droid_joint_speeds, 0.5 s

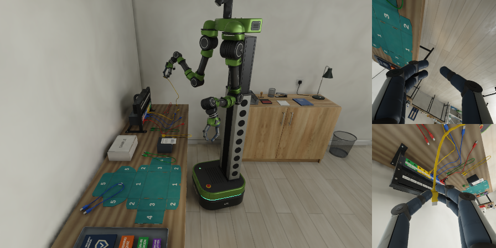R joints 60 13 120 29 -94 -160, 413 -541 1174, 41 38 -83, -59 81 8, 7, tips 0 -11 145, 12 11 147, -12 14 148. L joints 33 -23 128 -28 -111 -35, 281 427 991, 33 35 -88, -94 6 -33, 22, tips 0 20 146, 12 -19 147, -12 -19 147. Torso joints 776. Base. Camera 706 1508 1706, -21 -86 -46, -97 24 -1

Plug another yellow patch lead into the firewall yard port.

[-0.59, -0.16, -0.22, -0.67, 0.42, 0.10, 1.00, 0.000, 0.000, 0.000, 0.000, 0.000, 0.000, 0.000, 0.000, 0.000, 0.00, 0.00, 0.00, 0.00, 0.00, 0.00, 0.83, 0.000, 0.000, 0.000, 0.000, 0.000, 0.000, 0.000, 0.000, 0.000, 0.000, 0.000, 0.000, 0.000]
